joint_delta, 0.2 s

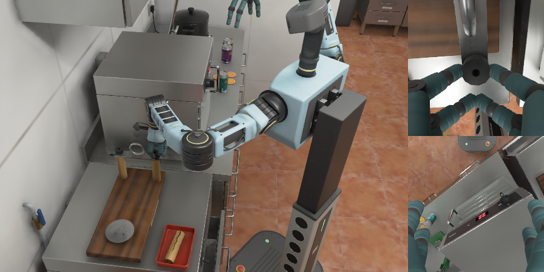R joints 157 4 -112 57 -25 115 145, 349 -13 594, 0 0 -100, 0 100 0, 112, tips 19 -66 131, 19 66 131, -19 66 131, -19 -66 131. L joints 24 95 -29 116 -88 84 -36, 379 415 181, 0 0 -100, 50 -86 0, 23, tips 19 20 130, 19 -20 131, -19 -5 126, -19 6 126. Torso joints 866. Base. Camera -480 1130 1178, 51 -58 -64, -74 -67 1

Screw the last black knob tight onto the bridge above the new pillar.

L499510496499508490423485t499480492i501530486m500513493r500487493 B500500500
